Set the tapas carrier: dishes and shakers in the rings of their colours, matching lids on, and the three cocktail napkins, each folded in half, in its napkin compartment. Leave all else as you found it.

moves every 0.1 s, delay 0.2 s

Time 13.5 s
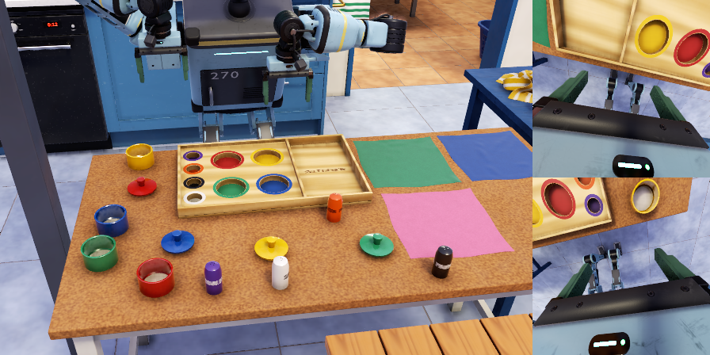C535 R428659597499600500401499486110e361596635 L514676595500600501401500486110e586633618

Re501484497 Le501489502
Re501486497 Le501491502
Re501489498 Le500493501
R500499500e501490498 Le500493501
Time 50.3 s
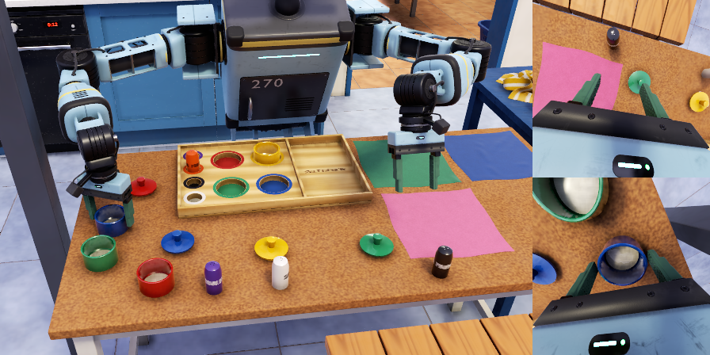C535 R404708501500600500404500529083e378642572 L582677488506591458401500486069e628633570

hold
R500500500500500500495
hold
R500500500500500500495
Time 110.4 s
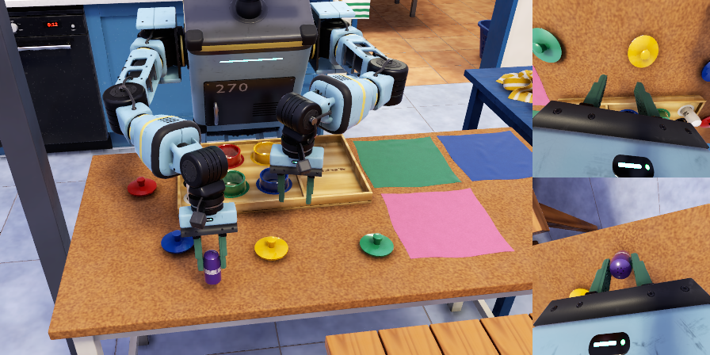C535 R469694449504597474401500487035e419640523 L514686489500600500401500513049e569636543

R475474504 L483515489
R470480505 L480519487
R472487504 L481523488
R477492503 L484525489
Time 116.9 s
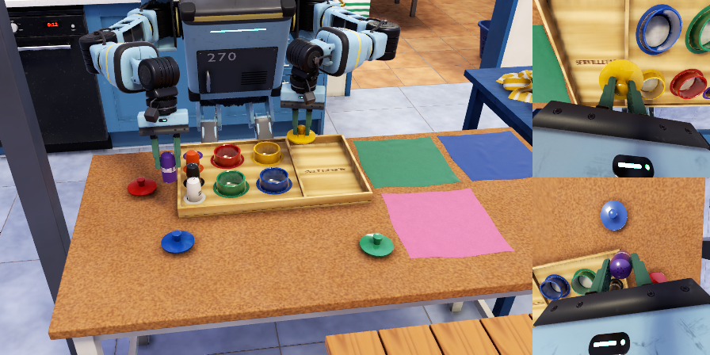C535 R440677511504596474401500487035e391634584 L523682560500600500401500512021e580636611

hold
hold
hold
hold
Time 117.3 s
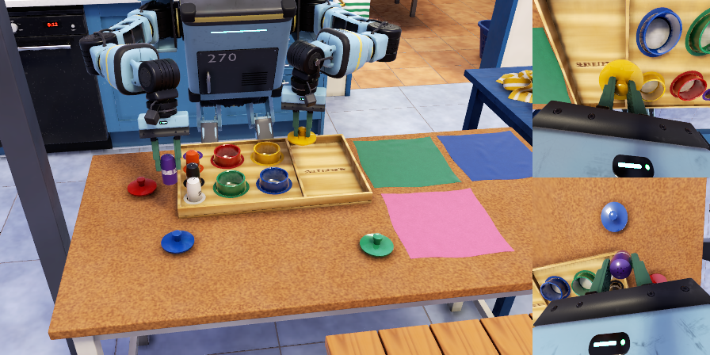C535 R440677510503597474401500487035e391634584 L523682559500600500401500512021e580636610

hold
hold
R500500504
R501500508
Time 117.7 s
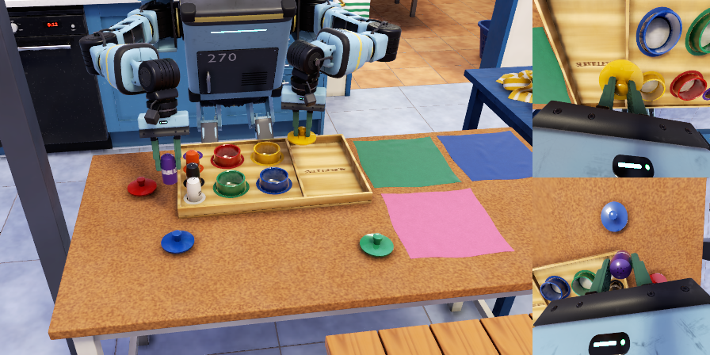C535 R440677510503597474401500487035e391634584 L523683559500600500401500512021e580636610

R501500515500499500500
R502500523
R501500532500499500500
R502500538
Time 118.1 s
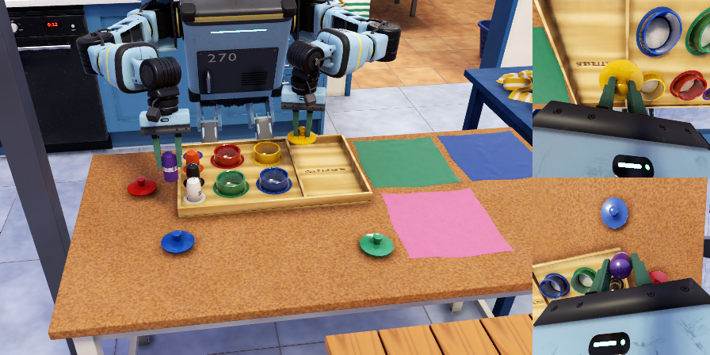C535 R440677516504596474401500486035e386634585 L523683559500600500401500512021e580636610

R503501541501498500500
R503501542
R503501541501498500500
R503500541
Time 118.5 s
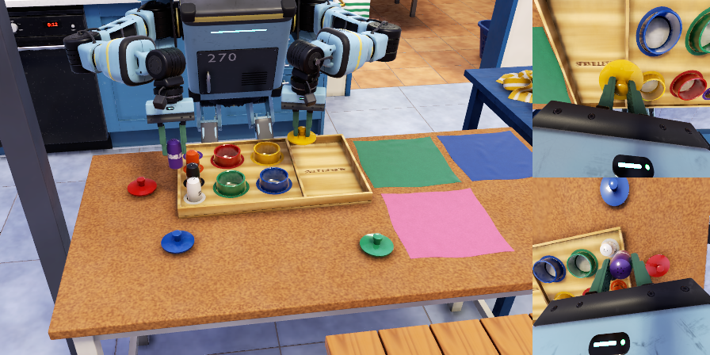C535 R442678531504596474401500484035e376635589 L523683559500600500401500512021e580636610

R503500542501498500500
R503501541
R503501540500499500500
R503501541500498500500e490496506
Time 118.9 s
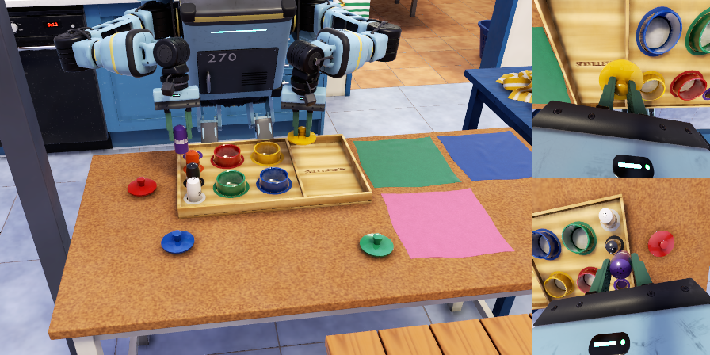C535 R443678549505597474402500481035e370636592 L523683559500600500401500512021e580636610

R503504540501498500500
R503509538501498500500
R502522527
R501531515
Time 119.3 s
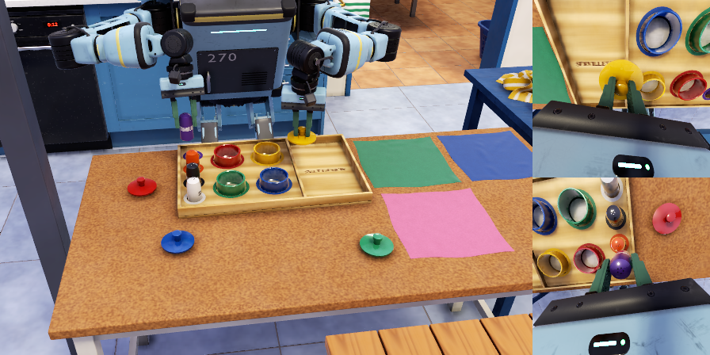C535 R445680569505596474402500479035e367636594 L523683559500600500401500512021e580636610

R501532507
R501525502
R500517500
R500510500
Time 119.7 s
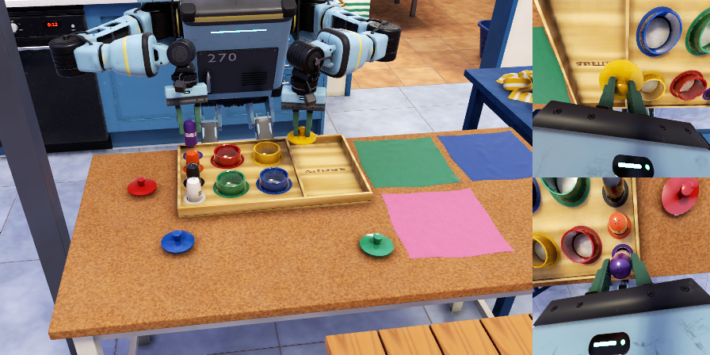C535 R445693573505597475402500478035e367642595 L523683559500600500401500512021e580636610

R500505500
hold
hold
hold
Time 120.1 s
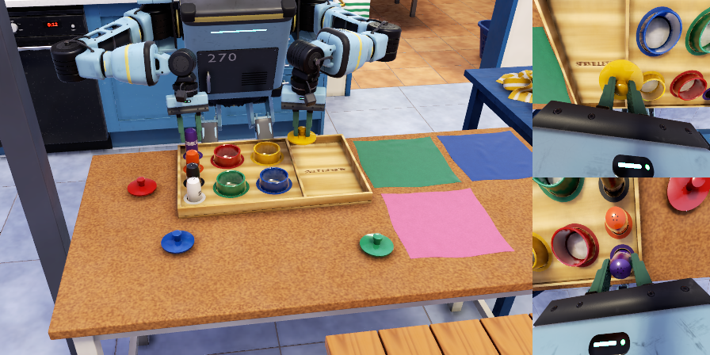C535 R445696573505597475402500478035e366644595 L523683559500600500401500512021e580636610

R500500500
R500502501
R501503501
R501503500
R501503500
R500503500
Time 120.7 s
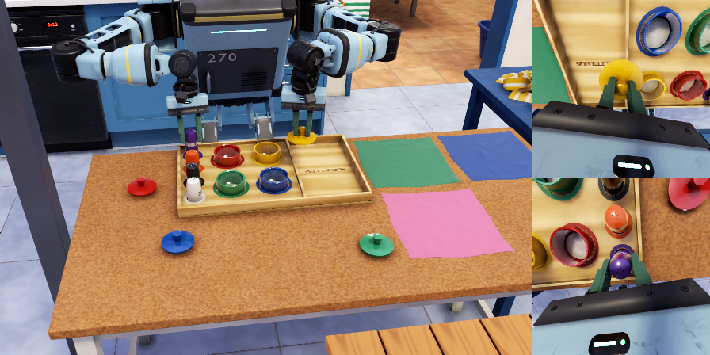C535 R445697573505597475402500478035e367644595 L523683559500600500401500512021e580636610

R500503500
R500503500
R500504500
R500504500
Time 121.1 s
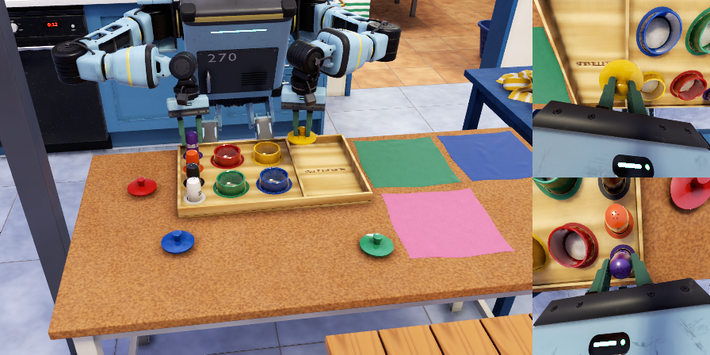C535 R446698573505597475402500478035e367645595 L523683559500600500401500512021e580636610

R500504500
R500504500
R500505500
R500505500
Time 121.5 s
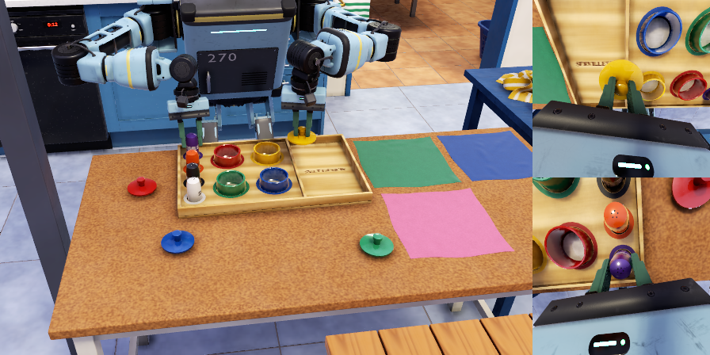C535 R446700573505597475402500478035e367646595 L523683559500600500401500512021e580636610

R500504500
R500504500
R500504500
R500504501
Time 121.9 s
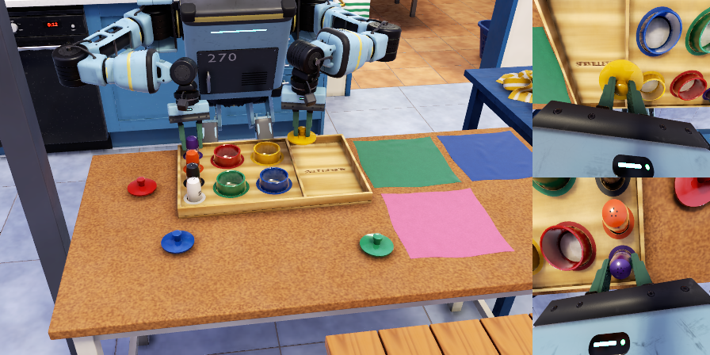C535 R445703573505597475402500478035e367647595 L523683559500600500401500512021e580636610

R500500500
hold
hold
hold
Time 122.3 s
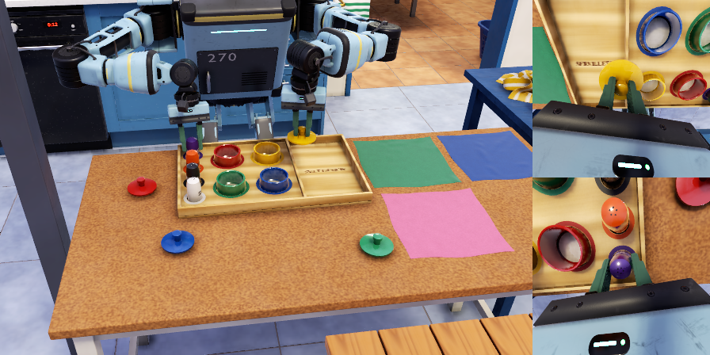C535 R445703573505597475402500478035e367648595 L523683559500600500401500512021e580636610

hold
hold
R500500500500500500517
hold
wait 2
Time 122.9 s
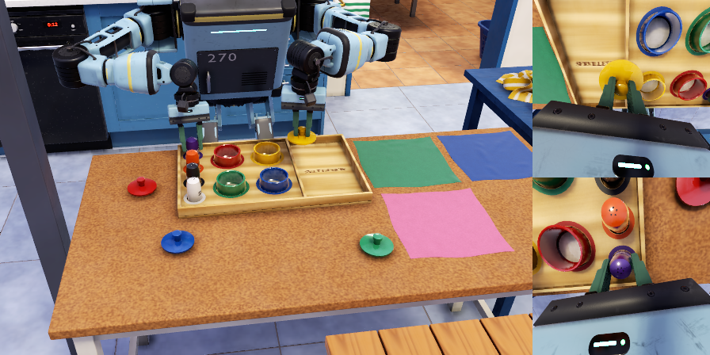C535 R446703573505597475402500478049e367648595 L523683559500600500401500512021e580636610

hold
hold
R500496501
R499492501
R499485502
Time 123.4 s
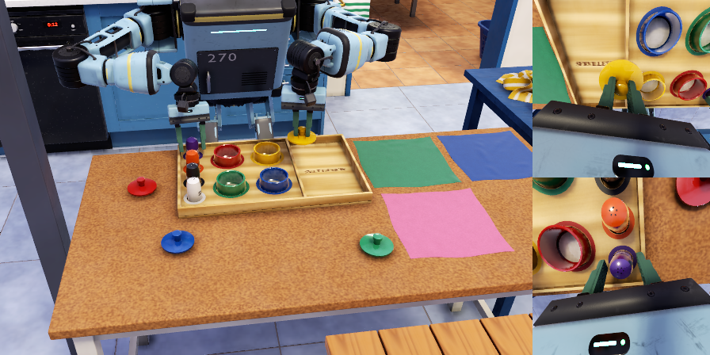C535 R446702573505597475402500478052e367647595 L523683559500600500401500512021e580636610

R498478503
R495469500
R490467495501501500500
R483476486504506500500
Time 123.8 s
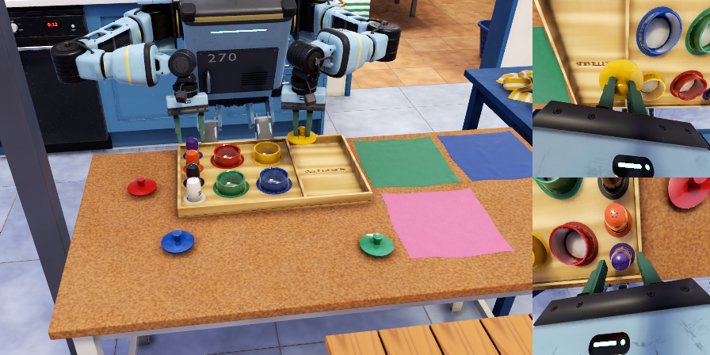C535 R444693574505597475402500478052e366643595 L523683559500600500401500512021e580636610

R478488478506510500500
R475498473507512500500
R474503470507512500500
R474505469507511500500 L497500502
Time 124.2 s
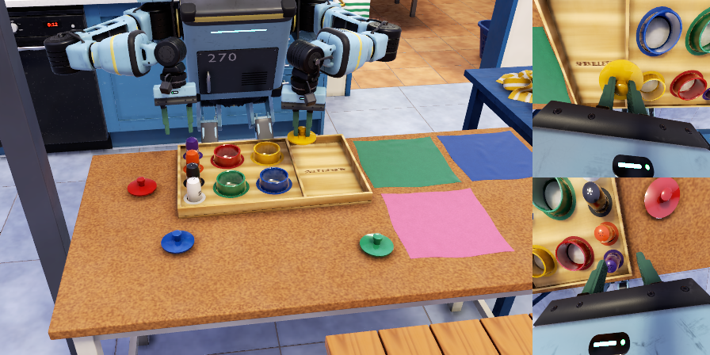C535 R434686564503599483400502493052e361640598 L523683559500600500401500512021e580636610

R474506470506510500500 L493501504
R474506470506511500500e500498500 L487503508
R474507470506511500497 L480505512
R477511472506511500500 L473507516
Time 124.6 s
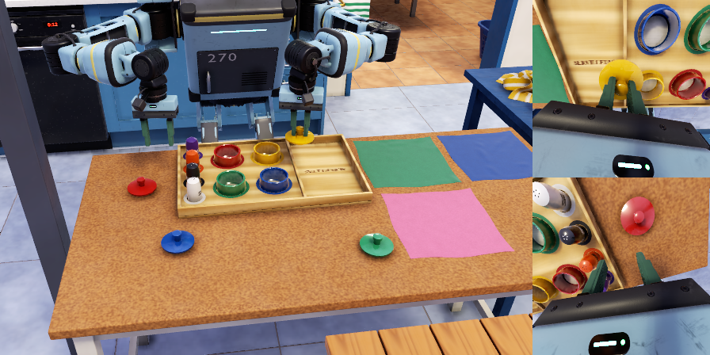C535 R424689552501600492400502508052e360640599 L520683561500600500401500512021e579636610

R480520476506510500500 L468508519
R486530483503506500500 L466509520
R493536491 L467512520
R497533497 L476516515
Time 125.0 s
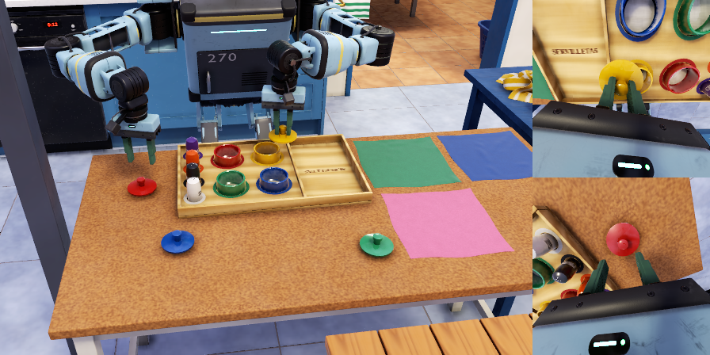C535 R414699542501600500402501522049e362643598 L505687570500600500401500512021e574639607

R499526499500500500497 L487519508500501500500e495507498
R501518500 L496515503
R501511500 L498510501
R500505500 L500505500
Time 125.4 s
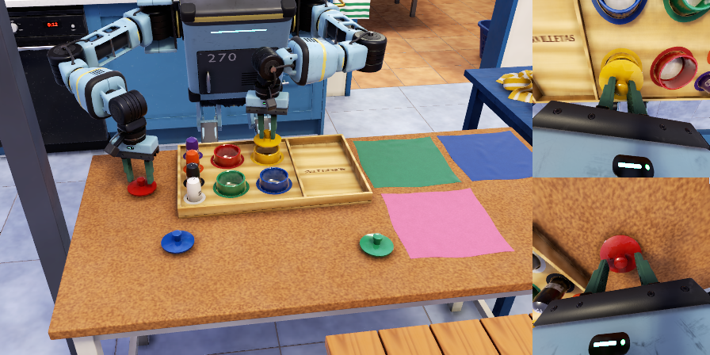C535 R414710541501600500402501522046e363648598 L500694573500600500401500513021e570642605

hold
hold
hold
R500500500500500500493
hold
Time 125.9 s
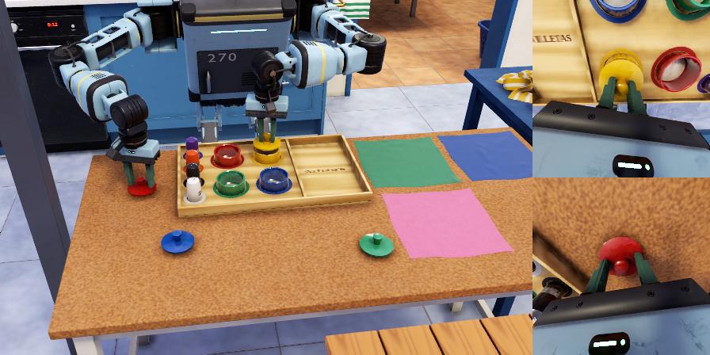C535 R414710541501600500402501522046e363649598 L500695573500600500401500513021e570642605

R500500500500500500493
R500500500500500500493
R500500500500500500493
R500500500500500500493
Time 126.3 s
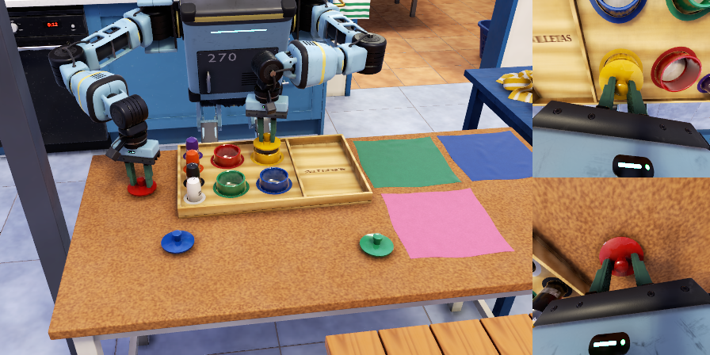C535 R414710541501600500402501522028e363649598 L500695573500600500401500513021e570642605

R500500500500500500493
R500500500500500500493
R500500500500500500493
hold
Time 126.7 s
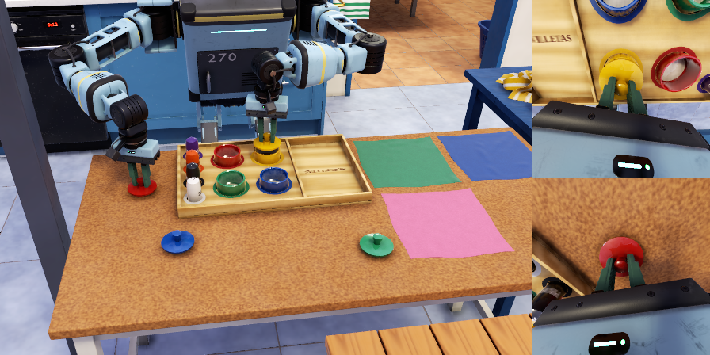C535 R414710541501600500402501522021e363649598 L500695573500600500401500513021e570642605

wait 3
L499501500
L499502500
L500502500
L500502500
L500502500
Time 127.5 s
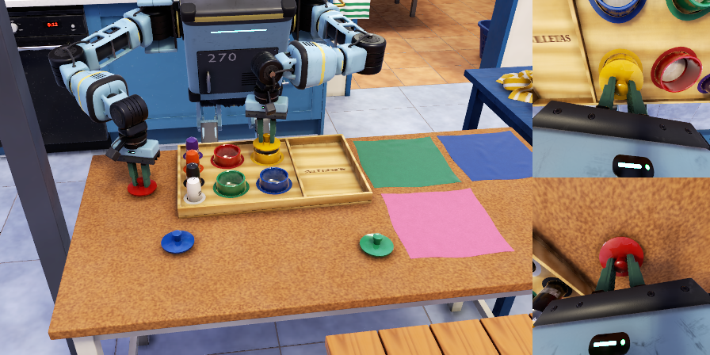C535 R414710541501600500402501522021e363649598 L499696573500600500401500513021e570643605

L500502500
L500503500
L500504500
L500504500
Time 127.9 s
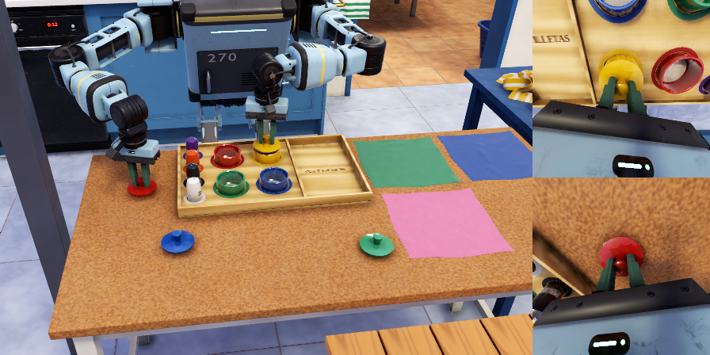C535 R414710541501600500402501522021e363649598 L499698573500600500401500513021e570644605

L500504500
L500504500
L500504500
L500504500
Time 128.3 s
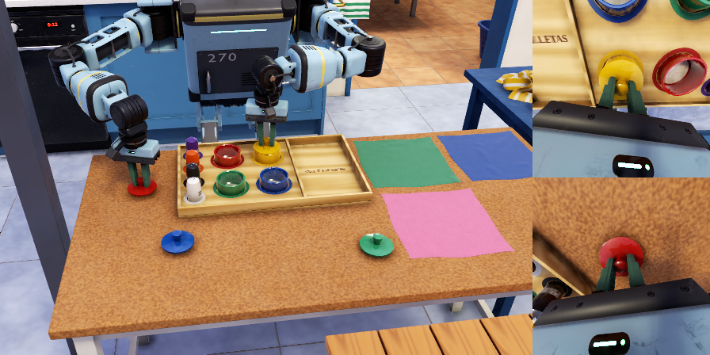C535 R414710541501600500402501522021e363649598 L499699573500600500401500513021e570645605

L500505500
hold
L500500500
hold
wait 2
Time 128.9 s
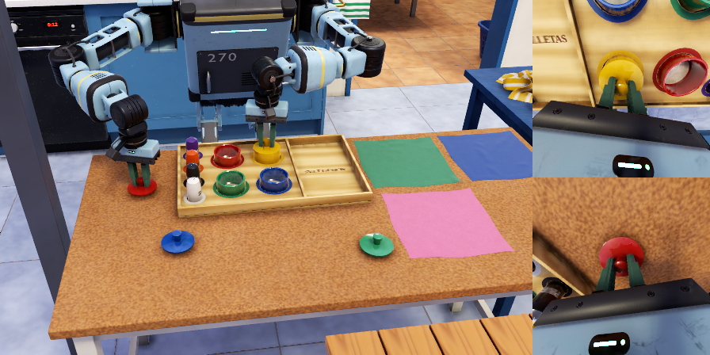C535 R414710541501600500402501522021e363649598 L499699573500600500401500513021e570645605

hold
hold
L500500500500500500523
hold
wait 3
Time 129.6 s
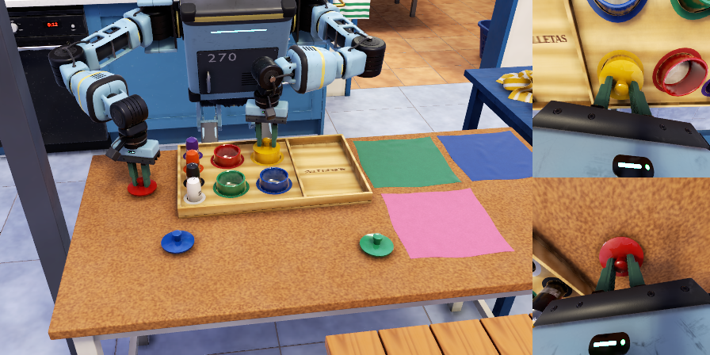C535 R414710541501600500402501522021e363649598 L499699573500600500401500513044e570645605

hold
R500497500 L500497500
R500492500 L500492500
R500484500 L501484500
R499477500 L503478499
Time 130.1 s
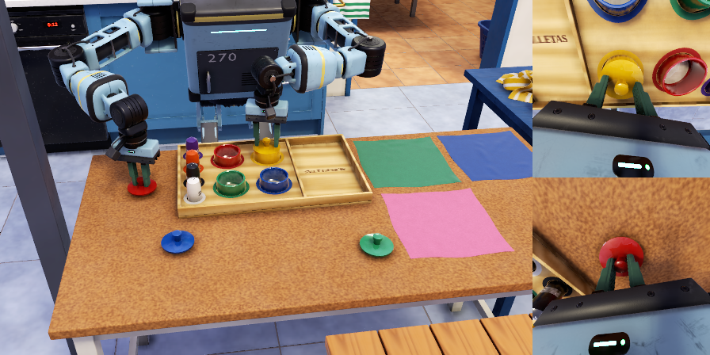C535 R414709541501600500402501522021e363648598 L499698573500600500401500513044e570644605

R499468500 L510473495500499500500
R500461501 L519472490500499500503
R504459502 L529481486500498500500
R509462505 L534492482500498500500
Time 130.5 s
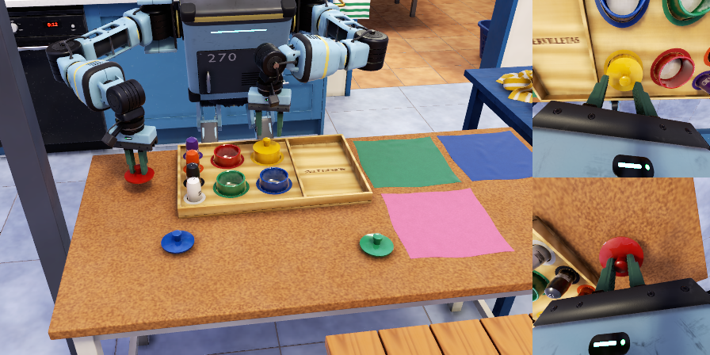C535 R414696541501600500402501522021e362643598 L504687571500600500401500512047e572639606

R520471509500497501500 L537499481500498500500e517497509
R529483514500494500500 L537500481500498500500e516497509
R535492517500493500500 L537500481500498500500e515499509
R537497518500493500500 L537501481500498500503e513500508
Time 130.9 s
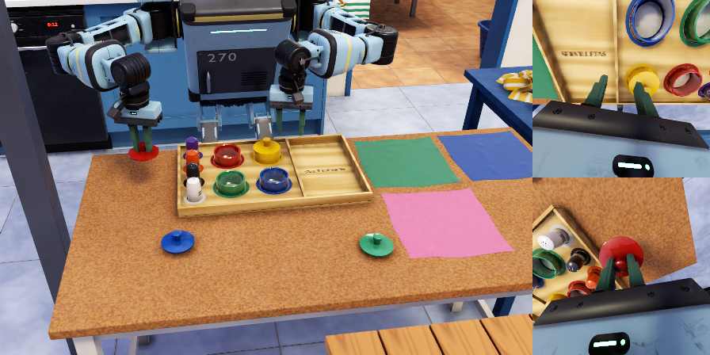C535 R422683545501600500402501517021e365639595 L519685563500600500400500509047e580637610

R537499519500493500500 L537501481499497499500
R537500519500493500500e518497490 L536500481
R537500518501493500500 L530500484500498500500
R537500518501494500500 L524501487
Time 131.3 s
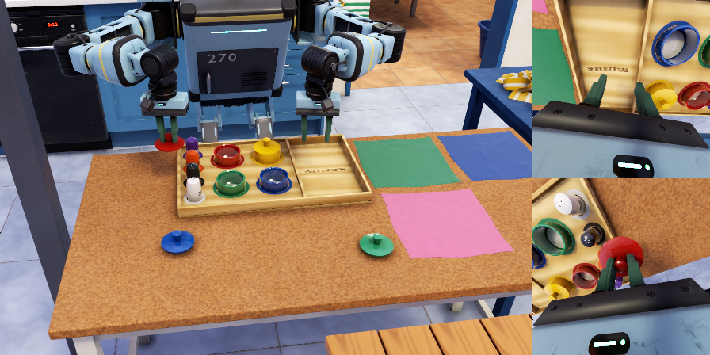C535 R440682554500600500400500505021e373638591 L537685553500600500400500506050e585637613

R536500518500494500500 L515501492
R536499518500493499500 L509500495
R537499519500493499500
R536502518500494500500 L501500499
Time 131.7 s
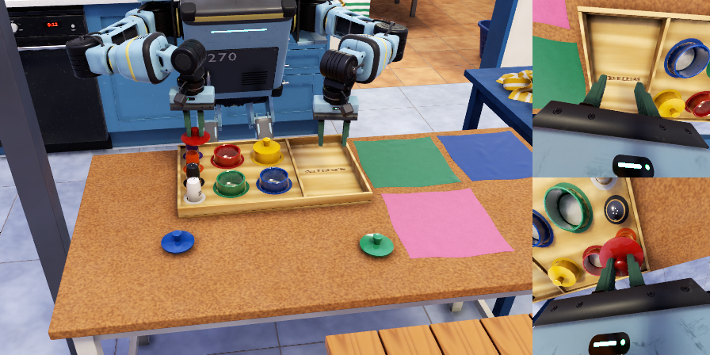C535 R455682561501600500400501497021e384638586 L543685550500600500400500505050e586637614

R533510516500494500500
R527519513500495500500
R516523508
R505522502500499499500
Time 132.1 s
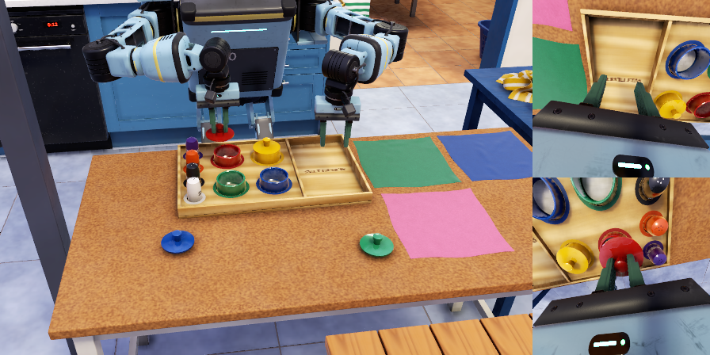C535 R469687568500600501401500488021e395640583 L544685550500600500400500505050e586637614

R500517500e499505500
R499510500
R500504500
hold
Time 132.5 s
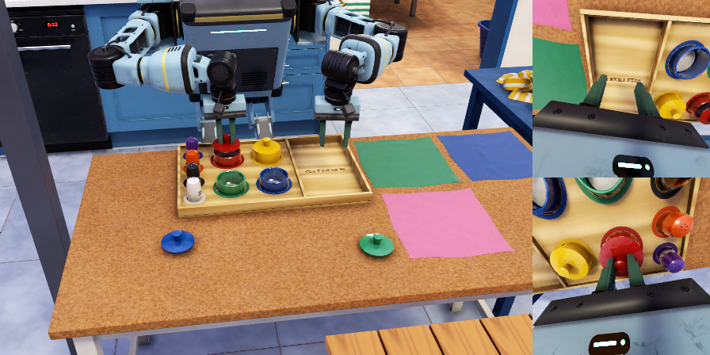C535 R470694568501600501401501487021e395643583 L543685550500600500400500505050e586638614

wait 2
R500500500
hold
R500501501
R500502501
R500503501
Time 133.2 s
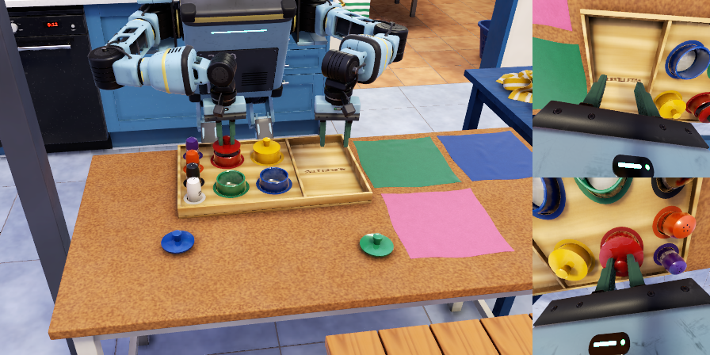C535 R470695568501600500401501487021e395644583 L543685550500600500400500505050e586638614

R500503501
R500503500
R500503500
R500504500
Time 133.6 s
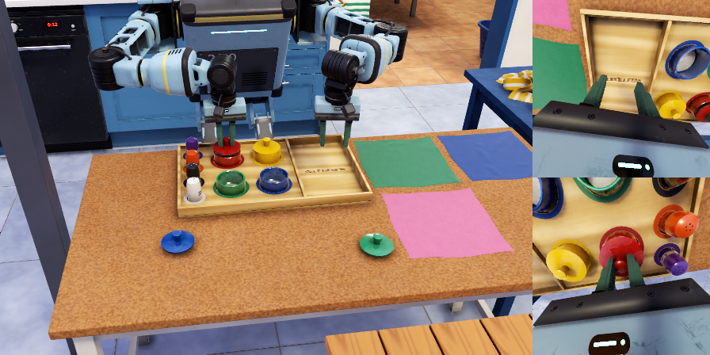C535 R470696568501600500401501487021e395644583 L543685550500600500400500505050e586638614

R500504500
R500504500
R500504500
R500504500
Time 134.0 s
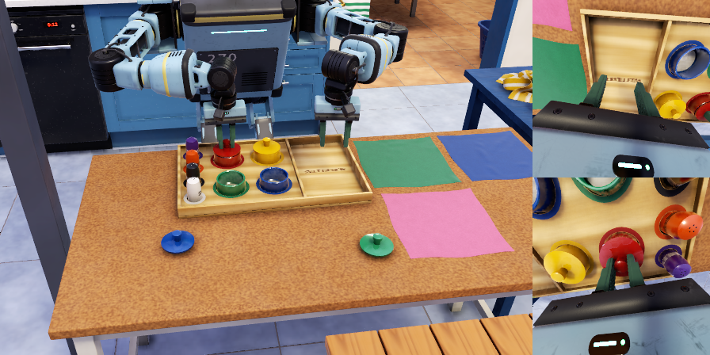C535 R470698568501600500401501487021e395645583 L543685550500600500400500505050e586638614

R500504500
hold
R500505500
hold
R500500500
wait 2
